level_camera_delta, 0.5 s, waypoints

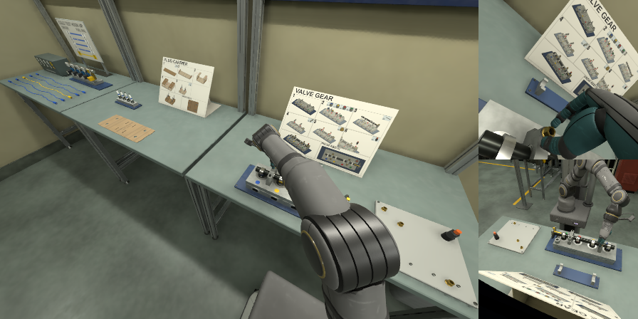R 144 489 460, 0 100 -1, 74 1 67, 9, tips 13 23 105, 13 52 105, 6 38 53. Base. Camera 596, 0 71 71, 100 0 0

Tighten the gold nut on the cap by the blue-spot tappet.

R498501499500366501502t500499500i500503500m500499506 B500500500
